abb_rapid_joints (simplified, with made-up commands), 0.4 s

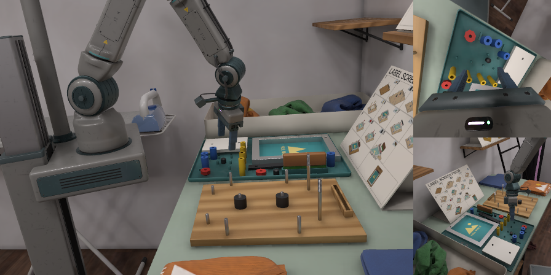R joints 26 27 8 127 21 36 -43, 425 -61 904, -4 30 -95, -10 95 30, 70. Torso joints 543. Base. Camera 148 -1045 1256, 20 93 -32, 96 -25 -10
MoveAbsJ [26.0,27.3,8.2,126.7,21.0,35.9,-42.9], v10, fine, tool0;
g_MoveTo 69.8;
Set_torso [543.0];
Set_base [0.0,0.0,0.0];

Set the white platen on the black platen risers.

MoveAbsJ [22.9,26.4,18.7,131.8,44.4,25.0,-31.2], v300, fine, tool0;
